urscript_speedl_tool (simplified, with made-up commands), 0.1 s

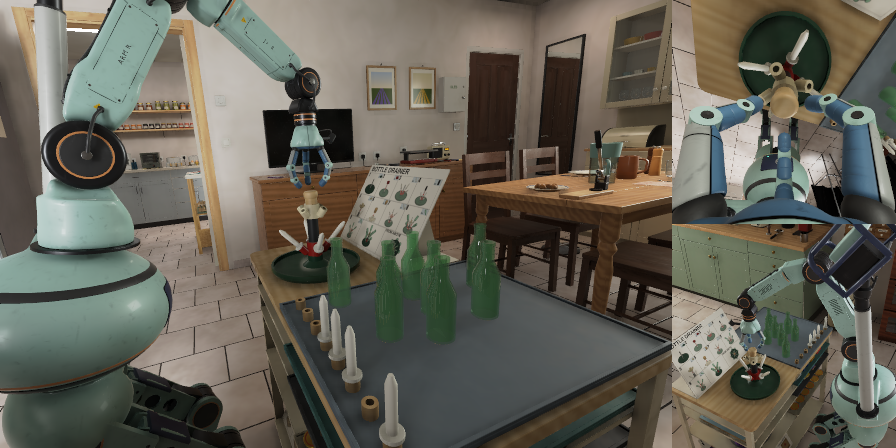R -79 92 903, -1 100 0, 20 1 -98, 55, tips 0 -35 146, 31 17 146, -31 18 147. Base. Camera 344, -1 23 97, 100 6 0

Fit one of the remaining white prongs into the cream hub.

speedl(in_tool([-0.008, 0.076, -0.045, -0.03, 0.03, -0.52]), a=5)
rq_move(156)
set_thumb([0.000, 0.000, 0.000])
set_index([0.000, 0.000, 0.000])
set_middle([0.000, 0.000, 0.000])
set_base([0.000, 0.000, 0.00])
